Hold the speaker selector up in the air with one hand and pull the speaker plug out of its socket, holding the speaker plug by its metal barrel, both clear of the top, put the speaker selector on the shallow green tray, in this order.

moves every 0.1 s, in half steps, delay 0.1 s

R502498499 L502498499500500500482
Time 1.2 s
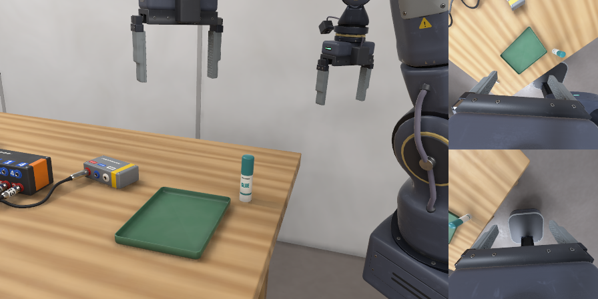C520 R565548471500600500587500549110e635460451 L481528410500600500587500549110e537453357

L492500511504496503500
L475502530509490508500
L457512550512482514500
L444524564516478516500
L440538568517478518500
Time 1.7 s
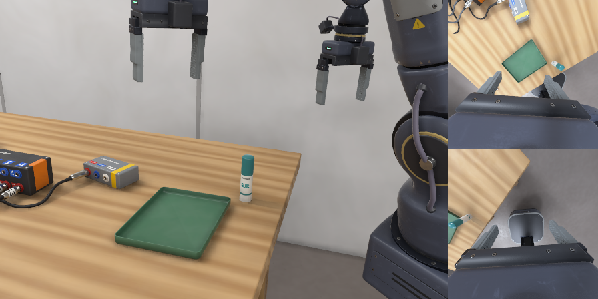C520 R565548471500600500587500549110e635460451 L473531419492599508581502558092e533455362

L440550568518478520500
L442560565518478520500
R504500500 L448566559516480516500
L451572555516480516500
L453576552515482514500
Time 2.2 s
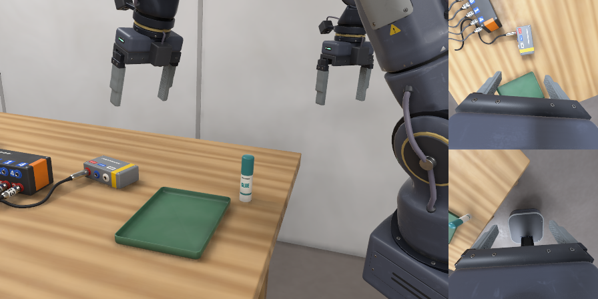C520 R565548471500600500587500549110e635460451 L459545435476596518569504572092e526459372

L457578550515484514500
L458580547515482514500
L464580538515482514500
L471584530514482517500
L482576521512486514500
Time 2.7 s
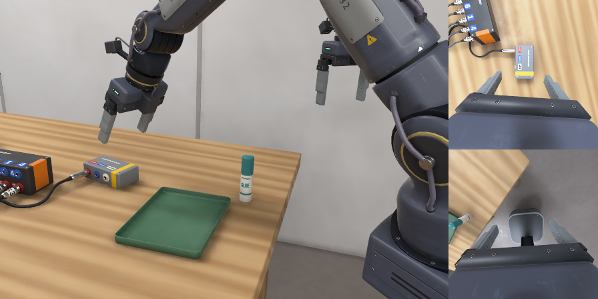C520 R565548471500600500587500549110e635460451 L446569448459588525554501584092e517471391

L494558510507492508500
L498534501
hold
L502500499501500502500
hold
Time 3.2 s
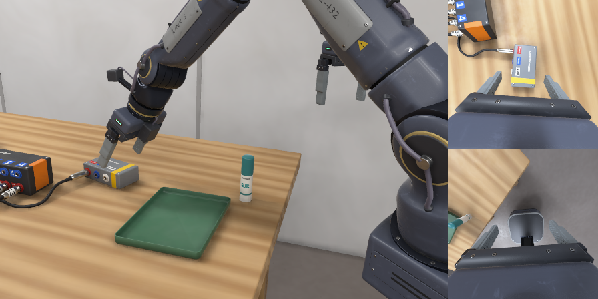C520 R565548471500600500587500549110e635460451 L445578449455586526551500586092e516475397

R502498499
hold
hold
L503496498
hold
L503496498
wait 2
L494514506
